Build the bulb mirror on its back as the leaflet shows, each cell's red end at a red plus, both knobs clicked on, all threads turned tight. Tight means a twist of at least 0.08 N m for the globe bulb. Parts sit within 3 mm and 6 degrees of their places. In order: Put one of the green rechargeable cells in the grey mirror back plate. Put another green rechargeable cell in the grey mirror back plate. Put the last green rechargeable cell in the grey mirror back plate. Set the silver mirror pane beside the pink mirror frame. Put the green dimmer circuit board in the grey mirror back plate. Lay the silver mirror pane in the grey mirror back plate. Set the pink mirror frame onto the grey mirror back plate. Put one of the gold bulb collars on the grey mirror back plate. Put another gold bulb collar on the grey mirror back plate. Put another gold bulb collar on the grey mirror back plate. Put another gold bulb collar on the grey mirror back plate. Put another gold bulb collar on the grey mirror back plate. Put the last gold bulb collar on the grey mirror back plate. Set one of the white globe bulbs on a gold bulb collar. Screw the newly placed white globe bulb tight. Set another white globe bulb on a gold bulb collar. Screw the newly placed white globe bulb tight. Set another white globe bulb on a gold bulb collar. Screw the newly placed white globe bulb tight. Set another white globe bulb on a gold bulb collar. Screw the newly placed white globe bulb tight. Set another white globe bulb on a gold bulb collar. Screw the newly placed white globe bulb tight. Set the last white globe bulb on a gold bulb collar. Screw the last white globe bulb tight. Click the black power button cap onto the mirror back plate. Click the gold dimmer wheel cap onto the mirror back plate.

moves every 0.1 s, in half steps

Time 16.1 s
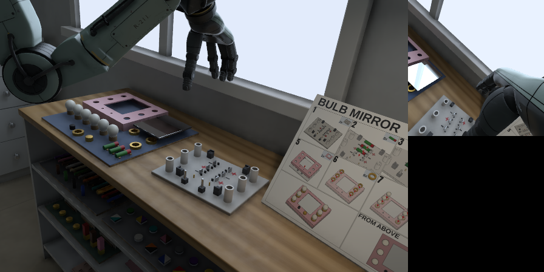C525 R504554449500600500554500584115t519487648i527625649m505626650r484626645e423548410

hold
B497500495
B490500483
B481501468
R499496493 B475501458
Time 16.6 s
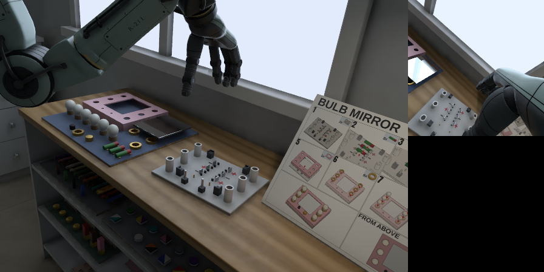C525 R505554435500600499560501580115t519487648i527625649m505626650r484626645e422548404

B473501456
B476501460
B483500471
B492500488
R502504507
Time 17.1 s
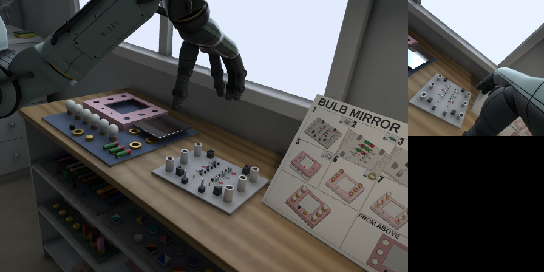C525 R503554413500600500568500573115t519487648i527625649m505626650r484626645e417548390

hold
hold
hold
hold
Ri499500500m500494500r500499500
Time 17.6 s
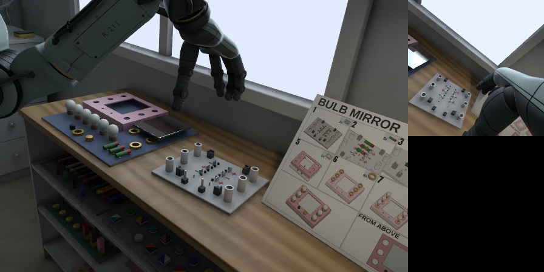C525 R503554414500600500568500573115t519487648i527625649m505626650r484626645e417548390

Ri496500500m500466495r500479501
Ri494500500m501437471r500444487
Ri494500499m502440450r502427452
Rm503465449r503449440
Rm502489469r502480454
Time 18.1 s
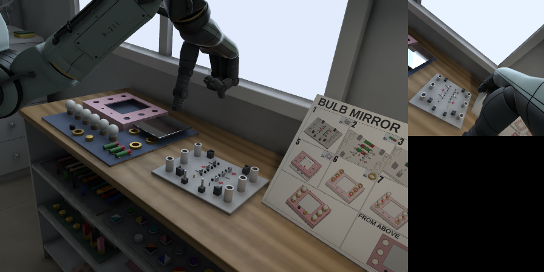C525 R503554414500600500568500573081t519487647i520621650m507554597r486549593e417548390

hold
Rm500499496r501499492
R499502502t500501500i499500500r500500495
R490508510t500504501i499497500r500501497
R477516522t500508501i500494500
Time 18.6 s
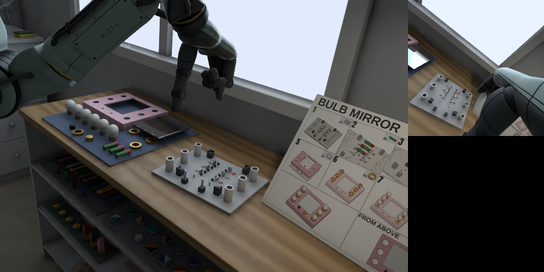C525 R502555416500600500568500573076t520490648i519617650m508553590r486548580e416548391

R465524534t500510501i500491500
R456532542t500511500i500490499
R448538551t500510500i500490500
R441546557t500510500i500490500
R438550561t500511500i500490500
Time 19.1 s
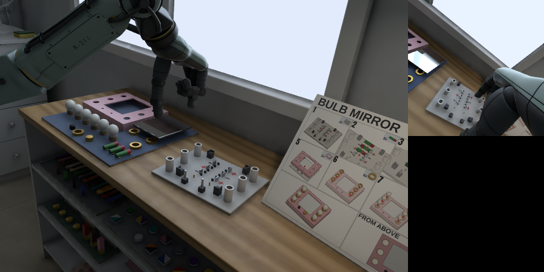C525 R488566429500600500568500573052t520506649i520601650m508553590r486549580e400552394

R437552562t500511500i500490500
R437552562t500511500i500496500
R435552561t500501500i500497500
R438552561t500511499i501486498m500500498r500500498
R438554561t499500500i500498500m501500500r501500500
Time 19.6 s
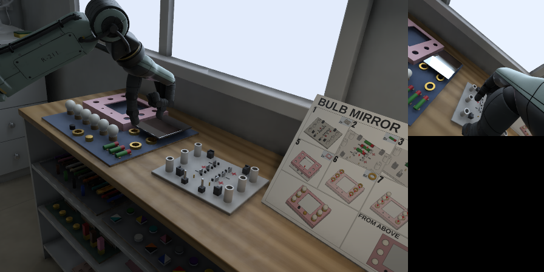C525 R470581447500600499568501573031t520520648i520587649m508552588r486549579e381553390

R438554561i500501500m500500501r500499500
R438554561t500498500i499506501r500500501
R437554562
R437554562i500501500
R441552557t500501500
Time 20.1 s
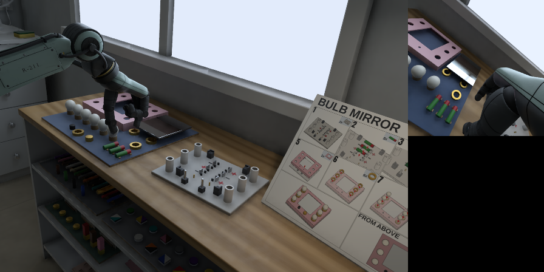C525 R453596464500600499568501573035t519519648i520593650m508552590r487548580e373552383

R445548556
R453540549
R461534538
R477520522
hold
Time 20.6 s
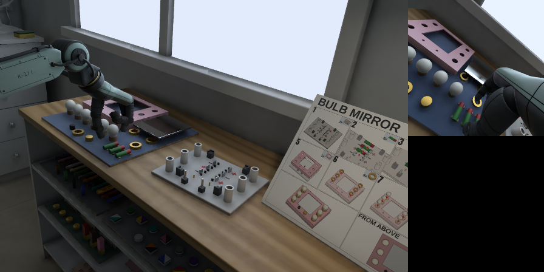C525 R442605474500600499568500573034t519519649i520593650m508552590r487549580e375552379

hold
hold
R493514512
R487532523
R489544520
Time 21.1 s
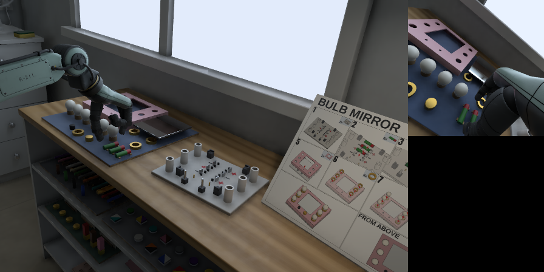C525 R441609477500600500568500573034t519519649i520593650m508552590r487549580e376552380

R496546512
R497538503
R497528500
R498514499
R500504500
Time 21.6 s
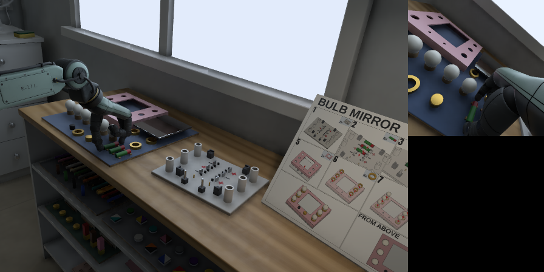C525 R440617478500600500568500573034t519519649i520593650m508552590r487549580e376553381

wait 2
Rt500502500i500499500
Rt500505500i500495500
hold
Rt500504500
Rt500504500i500495500
Rt500499500
Rt500501500i500498500
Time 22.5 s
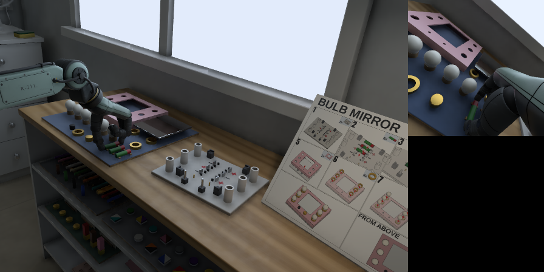C525 R440617478500600500568500573030t519523649i519590650m508552590r487549580e376553381

Rt500503499i500496499m500500497r500500498
Rm500499496r500500496
Rt500505499i500495499
Rt500504500m500500496r500500496
Rt500503500i501495500r500501497
Rm500501497
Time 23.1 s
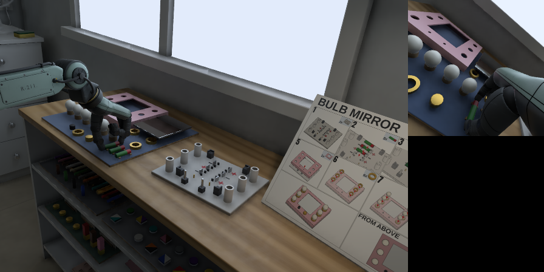C525 R440617478500600500568500573028t520524648i519590650m508552584r487549574e376552381

hold
hold
R500488500
R503472500500502500500
R518460497500512500500
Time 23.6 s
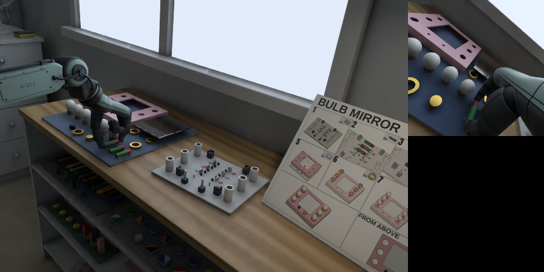C525 R441614478500600500569500573028t519524649i520589650m508553583r487550574e376552380

R533460491500522500500
R550466489500528500500
R563474486500534500500
R568480486500536500500
R569484484498536499500
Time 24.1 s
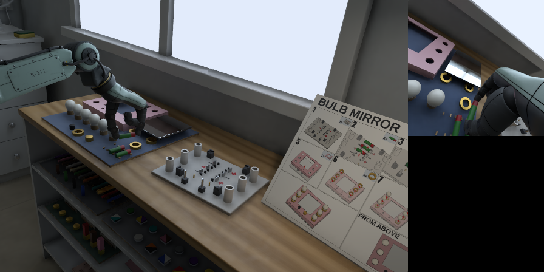C525 R455606474499600501586500551028t519524649i520589650m508553583r487550574e379553386

R571486483498534499500
R571490483498534499500
R572492484498536499500
R572492484498536499500
R571494483498536499500
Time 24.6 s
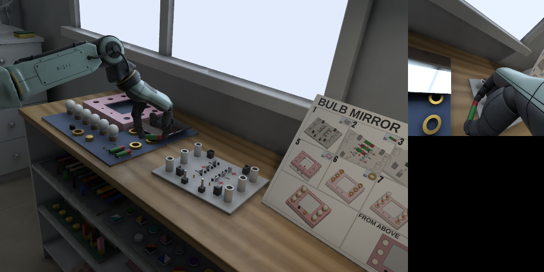C525 R474603469499600501598500519028t519524649i520589650m508553583r487550574e388553396

R571496483498536499500
R571496485498534499500
R572496484500534497500
R571498483500536497500
R569500484498536499500
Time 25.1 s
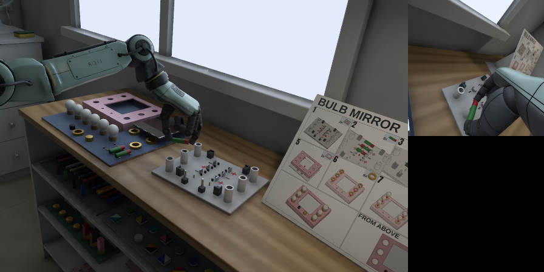C525 R494602464500600501599500484028t519524649i520589650m508553583r487550574e400551406

R572500484498534499500
R572502484498534499500
R569504484500536500500
R568504483498534499500
R568508483498534499500
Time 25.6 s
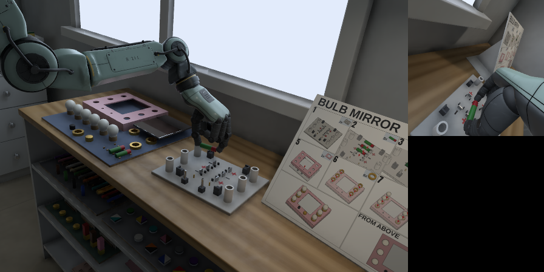C525 R514603459500600500588500452028t519524649i520589650m508553583r487550574e417544418

R560512487498530499500
R538522492498520499500
R514530496
R501520498501502498500
hold
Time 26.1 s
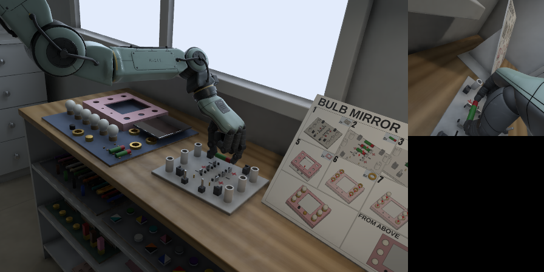C525 R523609457500600500579500439028t519524649i520589650m508553583r487550574e427538423

R499500502
hold
hold
R500506503
R501514506
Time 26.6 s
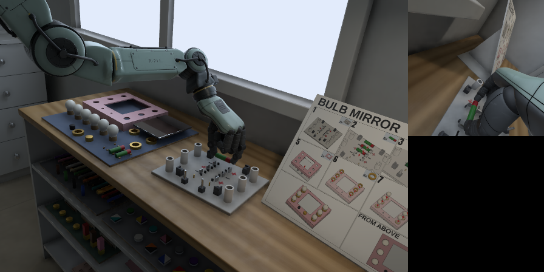C525 R523610458500600500579500439028t519524649i520589650m508553583r487550574e427538423

R501516506500502500500
R499516502
R500514500
R500510500t501503500i500497500r500500499
R500504500t500501500i500499500r500500499
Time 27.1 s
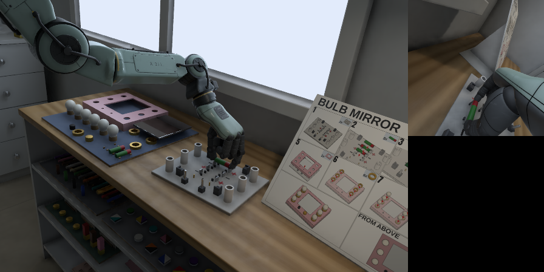C525 R523614458500600500578500438028t519524649i520589650m508553583r487550573e429537424

Rt500499500i500501500r500500501
Rr500500501
Rt500499500i500501500
Rt500499500i500501500
Rt500498500i500502500
hold
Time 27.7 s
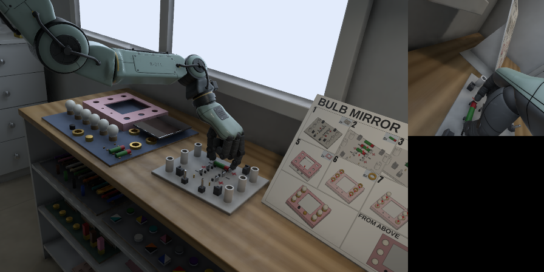C525 R523614458500600500578500438032t519521649i520592650m508553583r487550574e429537424

Rm500500502r500500501
Rt500499500m500500504r500499503
Rm500500505r500499504
Rm500500504r500499504
Rm500500503r500500503
hold
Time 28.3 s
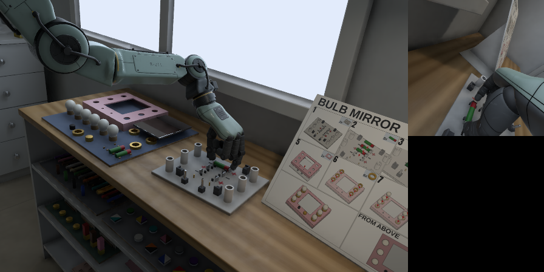C525 R523614458500600500578500438033t519520649i520592650m508552589r487548579e429537424

hold
R500482500
R497464500500498500500t500499500i500501500
R482462501500486500500
R463466501500474500500
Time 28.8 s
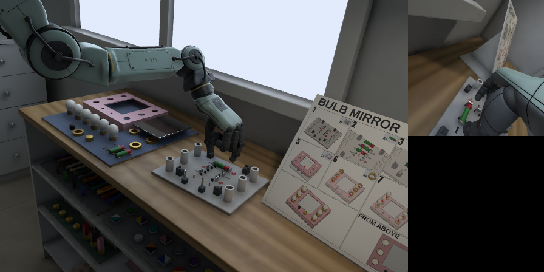C525 R520607458500600500583500444034t519520649i520593650m508553589r487549579e425539422

R451472504500466500500t500499500
R445480504499464502500
R443490503499466502500
R443494503500466500500
R441494503500464500500
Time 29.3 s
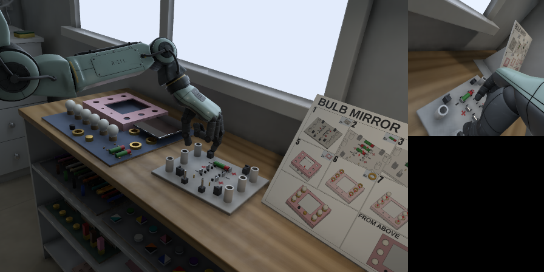C525 R505603459501600500597499474035t519519649i520593650m508553589r487549579e408548411

R441494503502464501500
R441496503502466501500
R442500502500466500500
R443500503500466500500
R442500505500466503500
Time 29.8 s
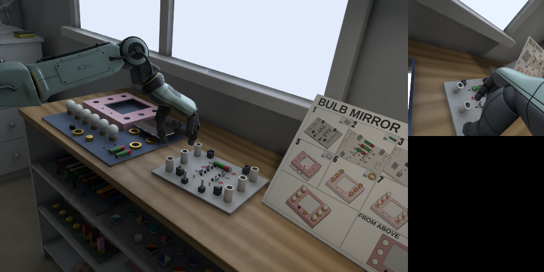C525 R489601460501600500600499508035t519519649i520593650m508553589r487549579e394552400

R442500505500464503500
R442502505502464501500
R442504505502466501500
R442504502500466500500
R443504503500466500500
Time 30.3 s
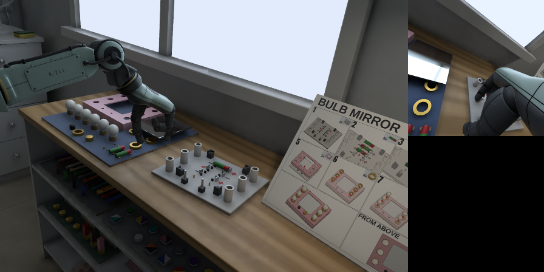C525 R472602462501600499591499541035t519519649i520593650m508553589r487549579e382553390

R442506505500466503500
R443508503500466503500
R446508503502468501500
R465504502502480501500
hold
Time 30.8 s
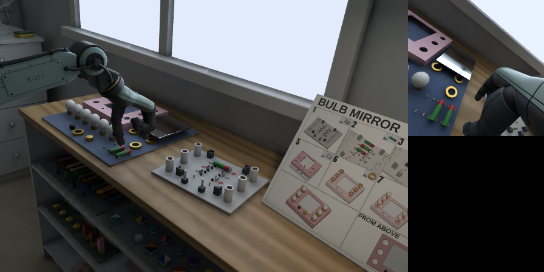C525 R459603462501600500578500563035t519519649i520593650m508553589r487549579e374553383

hold
hold
hold
hold
hold
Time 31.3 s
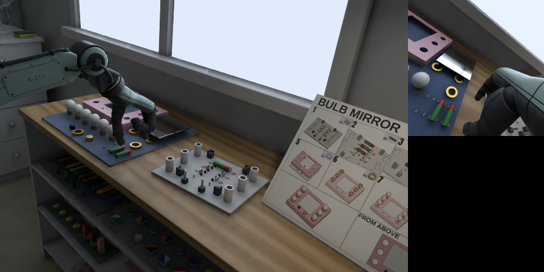C525 R460604462500600500578500563035t519519649i520593650m508553589r487549579e374553384

R500500500500498500500e502510501
Re502518501
R500498500e503524503
Re505528504
Re505534504
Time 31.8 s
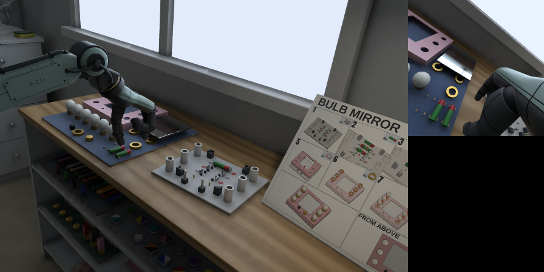C525 R460603462500600500577500564035t519519649i520593650m508553589r487549579e375558384

Re506538505
Re508540506
Re509540508
Re509540508
Re511540509
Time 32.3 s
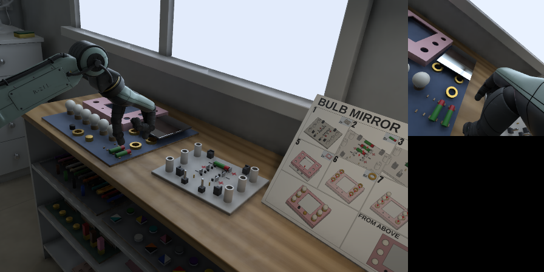C525 R460603462500600500577500564035t519519649i520593650m508553589r487549579e376569385

Re511538509
Re511534509
R502500501e509528508
R500502500e508522506
Re505514504
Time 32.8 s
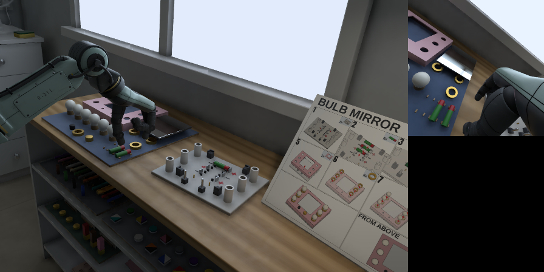C525 R460604462500600500577500564035t519519649i520593650m508553589r487549579e379577387

R500502500
hold
hold
R476506501500488500500
R458510502500476500500
R469506500500482500500
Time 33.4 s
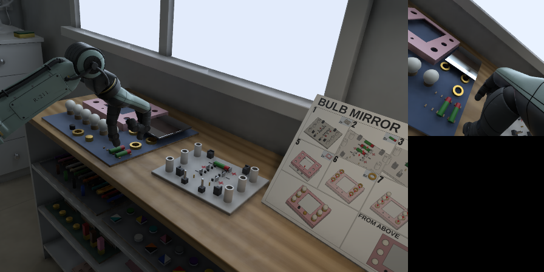C525 R455605463500600500571500570035t519519649i520593650m508553589r487549579e376578385

R489502501
hold
hold
R492514509
R484530520500498500500
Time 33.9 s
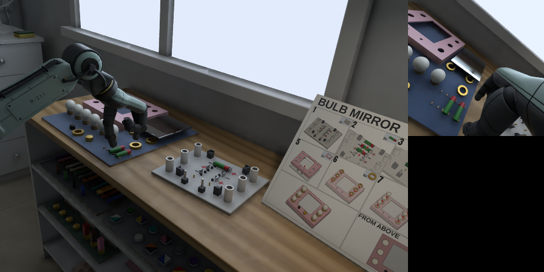C525 R453606464500600500569500572035t519519649i520593650m508553589r487549579e375578384

R486542517
R492548509502498501500
R497540503
R499528502
R498514499
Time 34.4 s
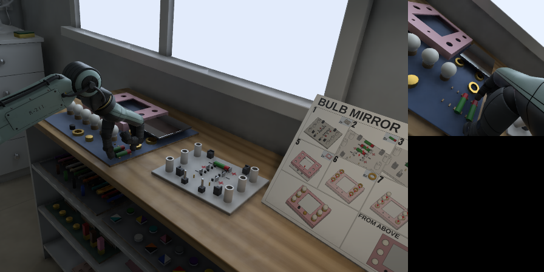C525 R451617466499600500568500573035t519519649i520593650m508553589r487549579e374577382

hold
hold
hold
Rt500502500i500498500
Rt500505500i500495500
hold
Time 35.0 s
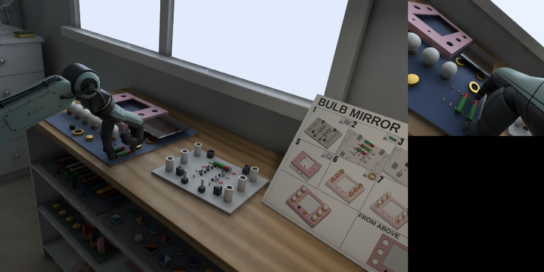C525 R451617466500600501568500573032t519521649i520593650m508553589r487549579e374577382

Rt500505500i500494500
Rt500504500i500494500
Rt500504500i500494500
Rt500499500i500497500
Rt501503499i501494499m500500499r500500499
Rm500500497r500500497
Rt500505499i500493499m500500496r500500496
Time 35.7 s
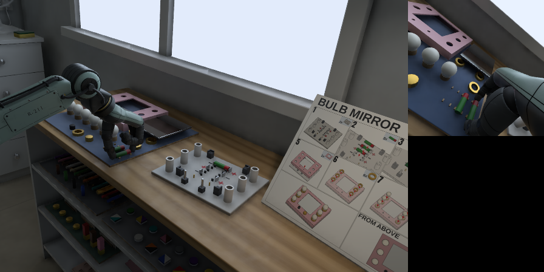C525 R451617467500600501568499573028t520524648i520591650m508553588r487549578e374577382

Rm500500496
Rm500500496r500500497
Ri501494499r500501497
hold
hold
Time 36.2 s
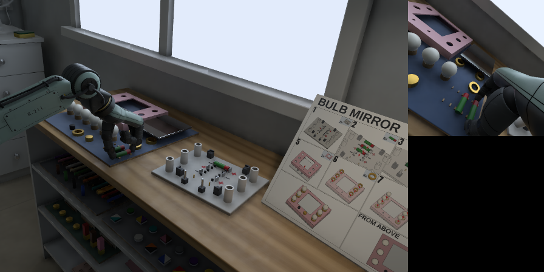C525 R451617466500600501568499573028t519525648i519590650m508553583r487550573e374577382

R500488500
R501472498497498500500
R513462497498486499500
R525462495498474499500
R538468492498468499500
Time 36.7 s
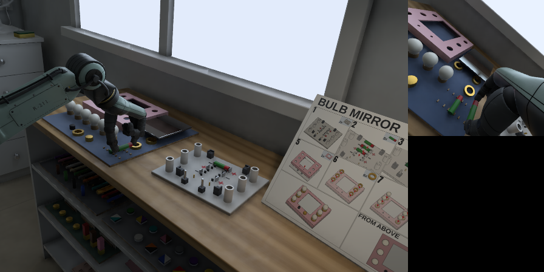C525 R454610466501600500560500580028t519525648i519590650m508553582r487550573e376578385

R546476491497466497500
R549482491497466497500
R550486489498464496500
R551488487498464496500
R550490489500466497500
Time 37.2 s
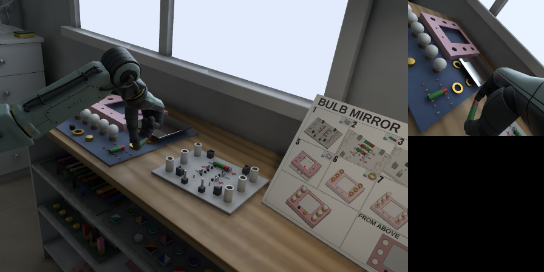C525 R467605463504600499529500596028t519525648i519590650m508553582r487550573e390578395

R550492489500466497500
R551492487498466496500
R551494487498466496500
R550496489500466497500
R551496487500466497500
